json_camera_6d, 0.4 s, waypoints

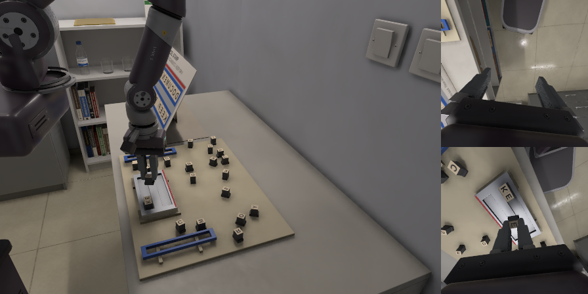R -188 70 803, -3 86 51, -100 -3 -1, 17. L -561 -150 917, -2 86 51, -100 3 -8, 94. Base. Camera 1381, 2 -86 -51
{"right": {"position": [-0.188, 0.070, 0.803], "rotation": [-0.009, 0.515, -0.857, -1.000, -0.029, -0.007], "gripper": 0.017}, "left": {"position": [-0.561, -0.150, 0.917], "rotation": [0.086, 0.509, -0.856, -0.996, 0.028, -0.083], "gripper": 0.094}, "base": [0.000, 0.000, 0.000]}

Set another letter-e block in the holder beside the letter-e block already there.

{"right": {"position": [-0.197, 0.088, 0.786], "rotation": [0.336, 0.487, -0.806, -0.941, 0.152, -0.301], "gripper": 0.012}, "left": {"position": [-0.561, -0.149, 0.917], "rotation": [0.086, 0.510, -0.856, -0.996, 0.028, -0.083], "gripper": 0.094}, "base": [0.000, 0.000, 0.001]}
